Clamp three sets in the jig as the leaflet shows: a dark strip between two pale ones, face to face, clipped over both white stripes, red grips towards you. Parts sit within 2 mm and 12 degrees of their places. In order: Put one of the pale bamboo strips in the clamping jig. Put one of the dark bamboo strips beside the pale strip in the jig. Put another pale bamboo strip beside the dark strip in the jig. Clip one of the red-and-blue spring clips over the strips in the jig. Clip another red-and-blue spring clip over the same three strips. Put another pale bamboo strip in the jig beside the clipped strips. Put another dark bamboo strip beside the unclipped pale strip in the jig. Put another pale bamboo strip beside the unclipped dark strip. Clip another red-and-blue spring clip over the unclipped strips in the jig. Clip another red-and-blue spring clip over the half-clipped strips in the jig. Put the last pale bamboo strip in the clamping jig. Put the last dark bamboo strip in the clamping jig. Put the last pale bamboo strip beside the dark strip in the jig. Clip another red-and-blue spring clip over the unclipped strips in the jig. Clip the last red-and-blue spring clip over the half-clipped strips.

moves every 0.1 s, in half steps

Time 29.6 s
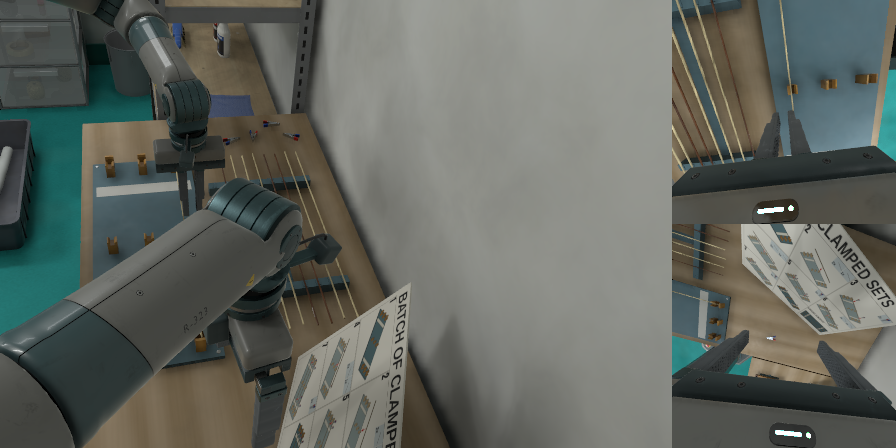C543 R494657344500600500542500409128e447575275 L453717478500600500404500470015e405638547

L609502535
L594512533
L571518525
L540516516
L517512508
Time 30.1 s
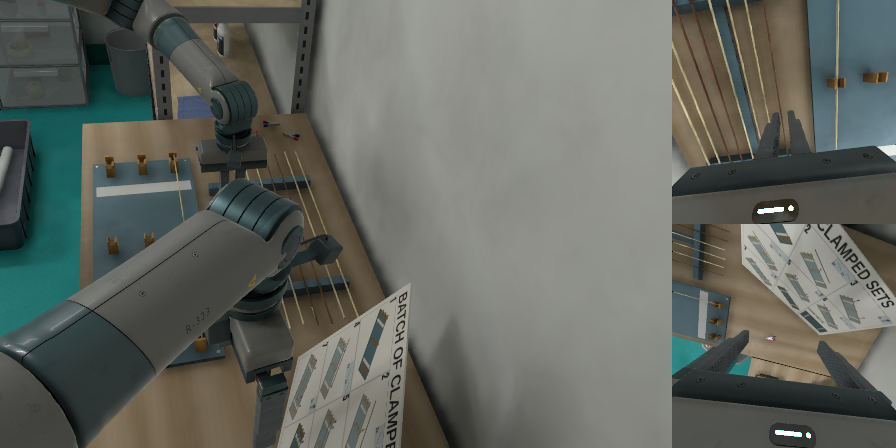C543 R495658344500600500542500409128e447575275 L473719485499600500404499471015e412635542

L503506503
hold
hold
hold
L498508501
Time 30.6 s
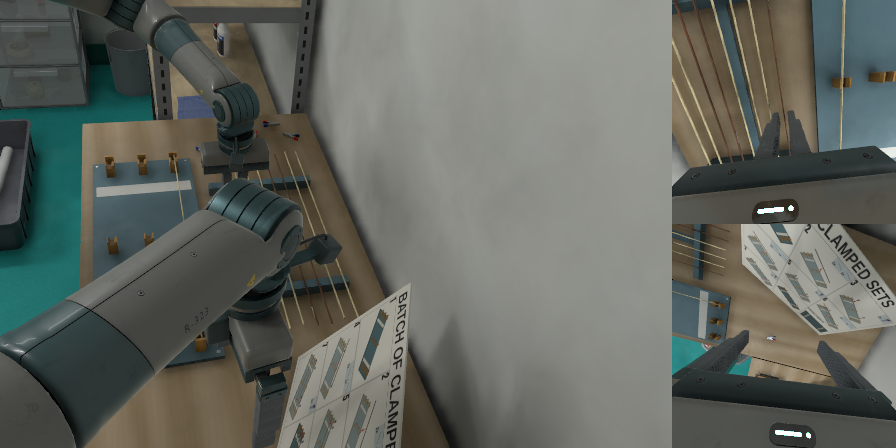C543 R494658344500600500542500409128e447575275 L474720485500600500404500470015e412636542

L498516501
L498522499
L498518501
L496512501
L496506501
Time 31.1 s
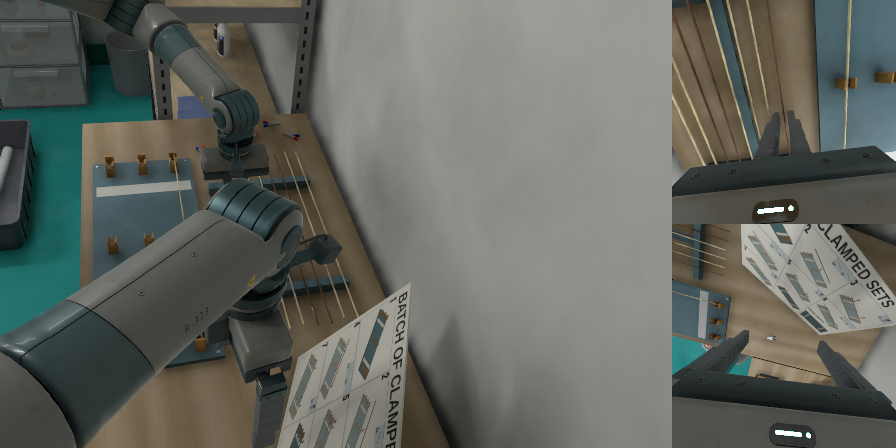C543 R494658344500600500542500409128e447575275 L474724485500600500404500470015e412638541

hold
hold
L498498501500502500485
hold
hold
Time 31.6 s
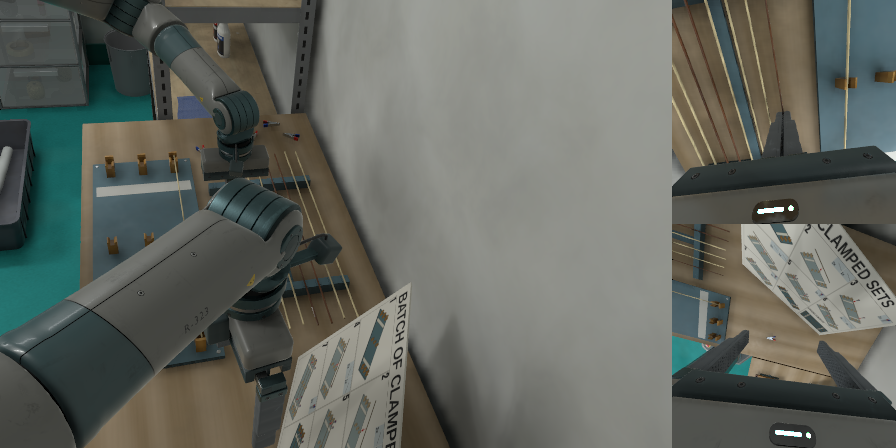C543 R494658344500600500542500409128e447575275 L474724485500600500404500471001e412638541

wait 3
L496476499
L489456497
L460442488
L424444479
L392460467
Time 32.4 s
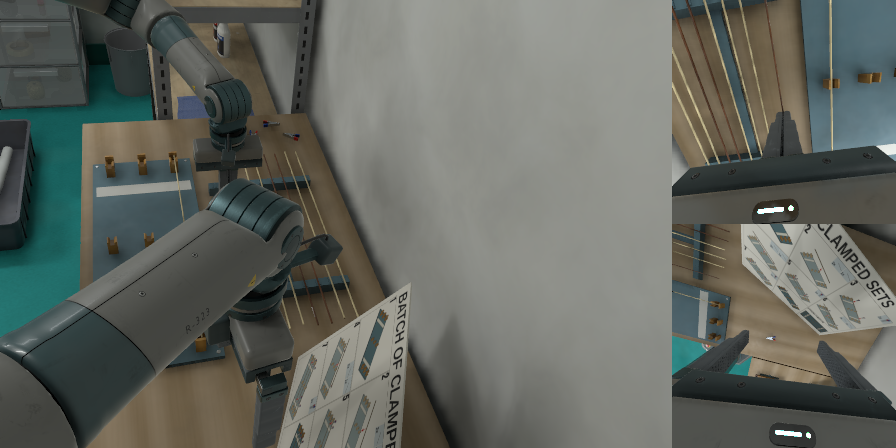C543 R495658344500600500542500409128e447575275 L468716483500600500404500471001e411635544

L376480461
L387504464
L414518473
L448522485
L476516494
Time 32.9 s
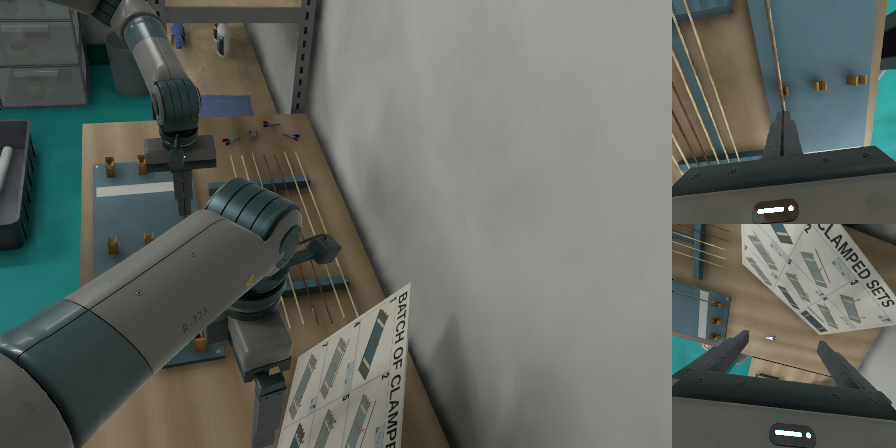C543 R494657344500600500542500409128e447575275 L448716477501600500404501471001e403639548

hold
L496504501
hold
hold
hold
L498504501
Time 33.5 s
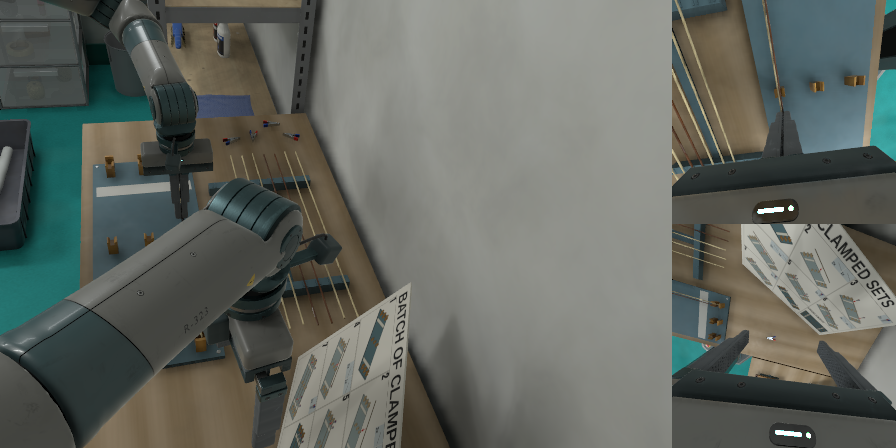C543 R494657344500600500542500409128e447575275 L447718476500600500404500471001e403640548

L498510501
L496514501
L499514502
L501510502
L505506503
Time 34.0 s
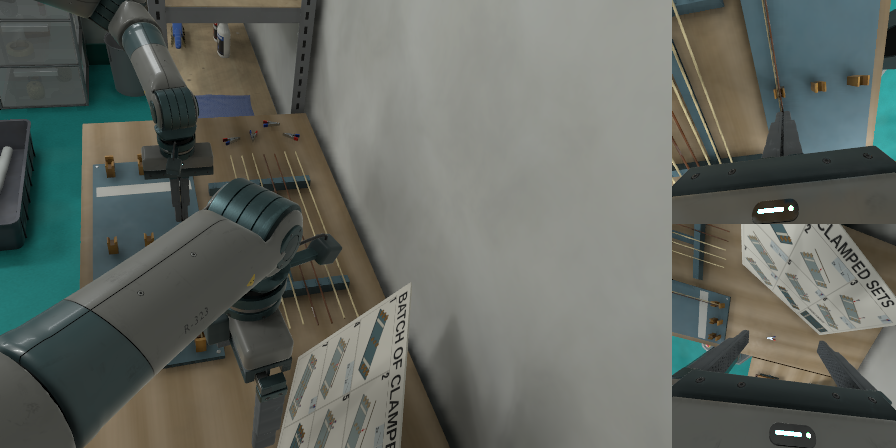C543 R494657344500600500542500409128e447575275 L447720477500600500404500471001e402641548

L505502503
hold
hold
hold
L498500501500500500500
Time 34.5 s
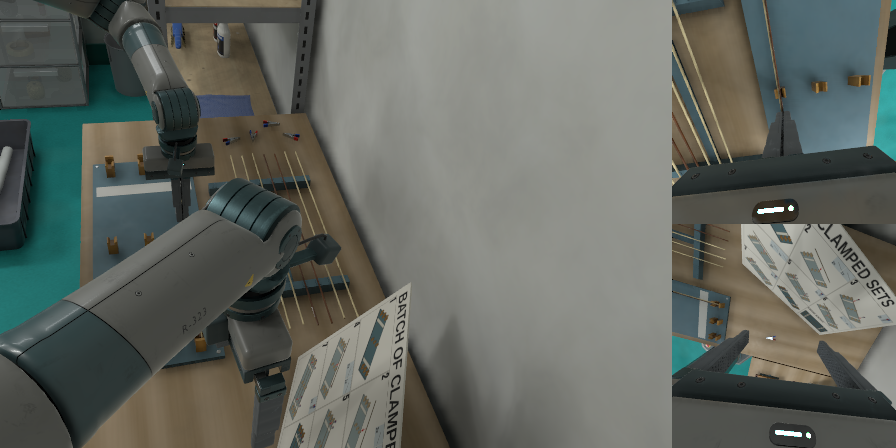C543 R494657344500600500542500409128e447575275 L448720477499600500404499471001e402641547

hold
hold
hold
L498498501
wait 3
L498498501500500500514
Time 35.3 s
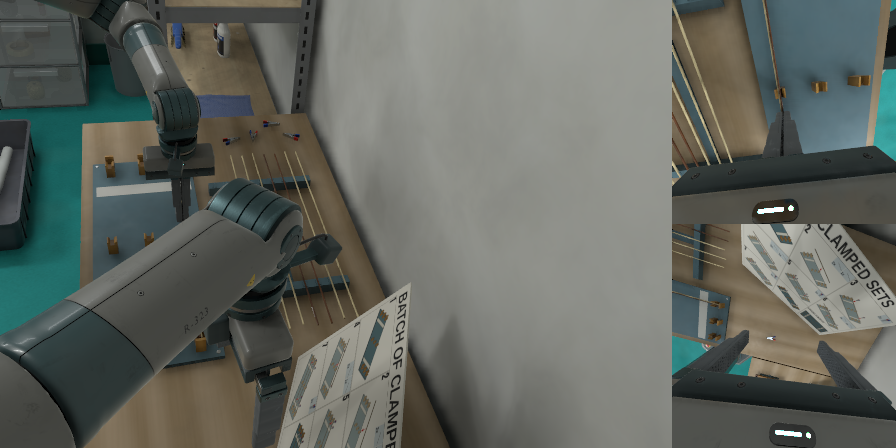C543 R494658344500600500542500409128e447575275 L448720477499600500404499471001e403641547

hold
hold
hold
L507480504499500498500
L525466510
L562466523
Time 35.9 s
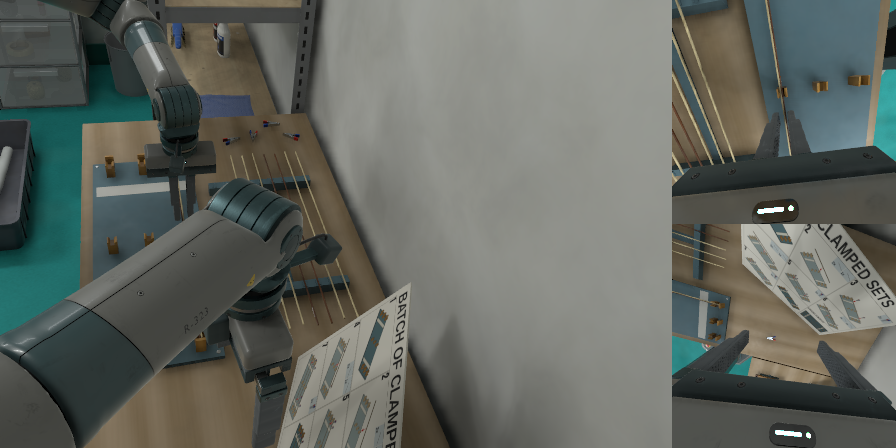C543 R494658344500600500542500409128e447575275 L448719477499600500404499471015e403640548

L596482534
L625496541
L634504545
L616512539
L589516532
